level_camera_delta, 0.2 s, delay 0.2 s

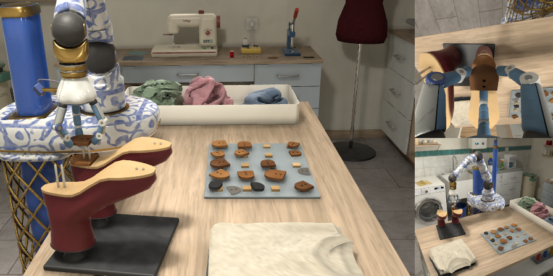R -302 399 1057, -1 100 0, 63 1 78, 50, tips 0 -33 146, 29 17 146, -28 16 146. Base. Camera 637, -1 36 93, 100 2 0

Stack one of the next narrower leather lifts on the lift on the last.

R499536500500500500485t500511497i486491495m513493496 B500500500
